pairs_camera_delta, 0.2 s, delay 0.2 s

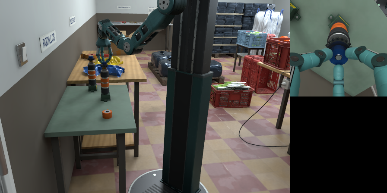R -273 -241 1617, -2 93 36, 38 34 -86, 25, tips 0 -20 152, 18 11 153, -18 11 153. Base. Camera 636, 2 -93 -36

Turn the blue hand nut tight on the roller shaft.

position x=-1 y=+8 z=+1 rotation rx=-1.3 ry=+48.3 rz=+18.7 grip=-1 thumb thumb_x=+0 thumb_y=-1 thumb_z=+1 index index_x=-1 index_y=+0 index_z=+0 middle middle_x=+1 middle_y=+0 middle_z=-1 | base forward=+0 left=+0 turn_left=+0.0
